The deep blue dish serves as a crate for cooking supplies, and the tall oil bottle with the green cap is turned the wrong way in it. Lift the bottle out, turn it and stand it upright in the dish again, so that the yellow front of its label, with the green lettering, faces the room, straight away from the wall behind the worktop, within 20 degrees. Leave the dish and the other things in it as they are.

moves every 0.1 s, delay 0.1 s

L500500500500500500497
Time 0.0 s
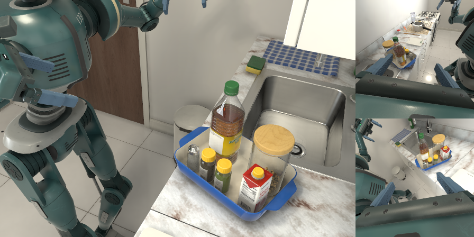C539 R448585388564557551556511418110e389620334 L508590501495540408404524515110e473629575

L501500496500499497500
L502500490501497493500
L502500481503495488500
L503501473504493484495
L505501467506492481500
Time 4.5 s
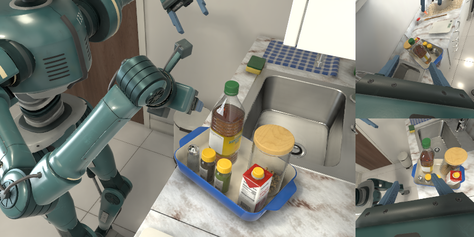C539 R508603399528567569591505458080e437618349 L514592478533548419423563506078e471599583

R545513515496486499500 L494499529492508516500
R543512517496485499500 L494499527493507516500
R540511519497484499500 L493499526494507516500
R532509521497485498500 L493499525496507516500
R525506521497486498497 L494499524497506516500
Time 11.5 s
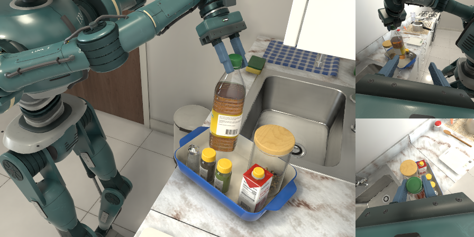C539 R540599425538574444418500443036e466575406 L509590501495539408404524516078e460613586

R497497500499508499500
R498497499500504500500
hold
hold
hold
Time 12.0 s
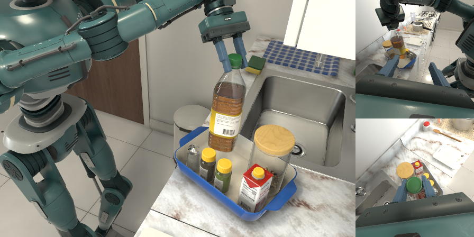C539 R540598425529574439410500457036e465573414 L509590501495539408404524516078e460613586

R499498501
hold
hold
R499498501
hold
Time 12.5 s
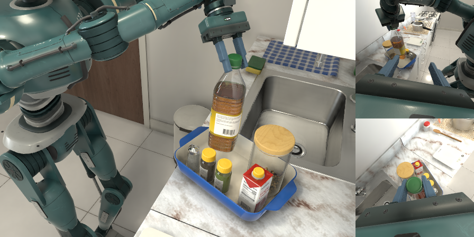C539 R540599425529573439410500457036e465573414 L509590501495539408404524516078e460613586

hold
hold
R498505500499499500500
R498514501499498500500
R499523500
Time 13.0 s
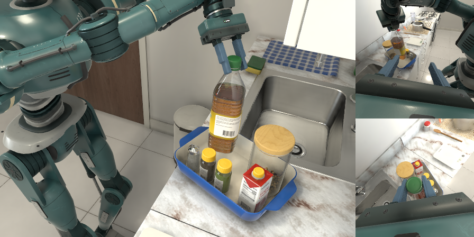C539 R539601425530573439410500456036e465573413 L509590501495539408404524516078e460613586

R499528500
R499528501500500500500
R499523502
R499516501
R499510500
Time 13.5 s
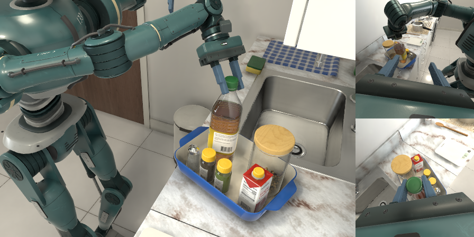C539 R540615425530573439411500455036e467580409 L509590501495539408404524516078e460613586

R499507500
R499505501
R499503501
hold
R500503501
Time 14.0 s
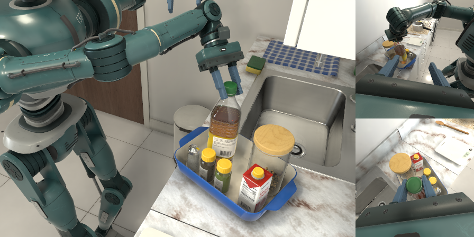C539 R539618425531573439410500455036e468582408 L508590501495539408404524516078e460613586

hold
R500505501500500501540
R500504500500500501540
R500500500501500500540
R500498500501500500540
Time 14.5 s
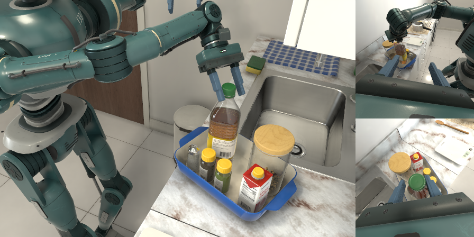C539 R539619425530573439410500456055e468583408 L509590501495539408404524516078e460613586

R499497502500500500540
R496494507500500500540
R493491513500500500532
R486486520e497486510
R479483526500499500500e494477510
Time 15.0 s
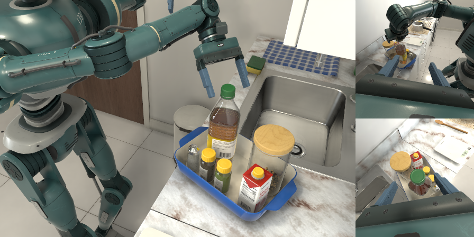C539 R537616429530573439410500456100e467581409 L509590501495539408404524516078e460613586

R474484528500495500500e491470505
R470486527500491500500e489467499
R472490521500487500500e490472490
R476494515500484501500e490476486
R476497512500483501500e489478484
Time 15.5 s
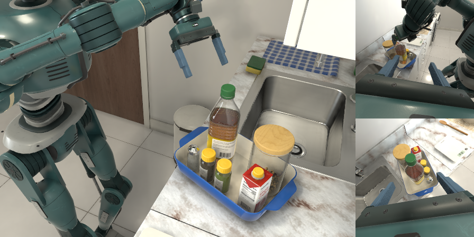C539 R523609442540573445419501442110e463567410 L508590501495539408404524516078e460613586

R473498511500484501500e490483483
R471500511500486501500e492488482
R470501509500488501500
R475502506500493500500
R483502503500497500500
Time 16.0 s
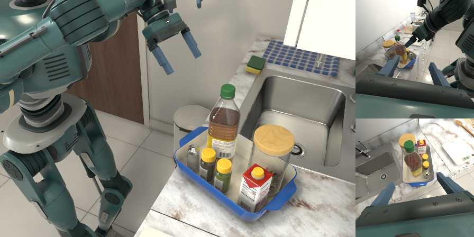C539 R508608448553573457437500422110e458558402 L508590501495539408404524516078e460613586

R492501502
hold
R500500500
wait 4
R501500499
hold
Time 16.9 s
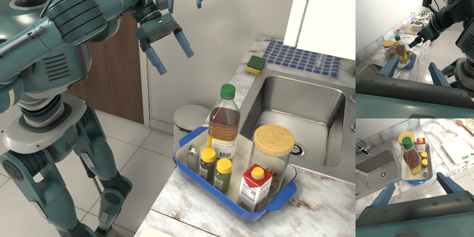C539 R505609449554573457438500422110e457557401 L509590501495539408404524516078e460613586

hold
hold
hold
hold
hold
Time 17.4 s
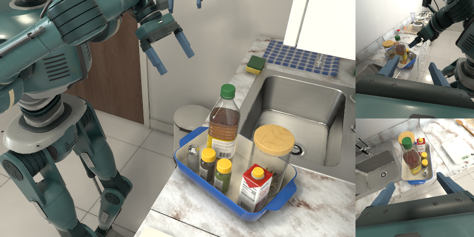C539 R505609449554573457438500422110e457557400 L509590501495539408404524516078e460613586

hold
hold
hold
hold
hold
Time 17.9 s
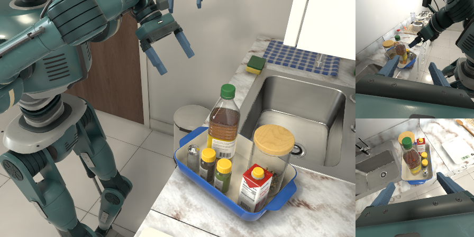C539 R505609449553573457438500422110e457557400 L509590501495539408404524516078e460613586

done
